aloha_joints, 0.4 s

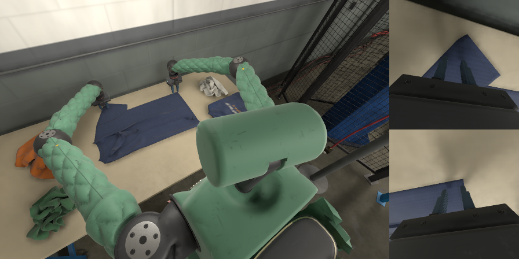R joints 86 33 -114 61 -76 72 -154, 948 -333 836, -15 0 -99, 0 -100 0, 31. L joints 79 22 -99 53 85 -66 34, 1039 184 834, 13 0 -99, 0 -100 0, 31. Torso joints 753. Base. Camera 44 193 1828, 43 -38 -82, -55 -83 9
[1.375, 0.380, -1.726, 0.928, 1.477, -1.159, 0.590, 0.28, 1.501, 0.573, -1.988, 1.069, -1.332, 1.265, -2.694, 0.28, 0.753, 0.000, 0.000, 0.000]

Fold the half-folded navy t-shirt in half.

[1.356, 0.369, -1.722, 0.903, 1.469, -1.142, 0.581, 0.28, 1.480, 0.562, -1.987, 1.048, -1.337, 1.250, -2.703, 0.28, 0.753, 0.000, 0.000, 0.000]
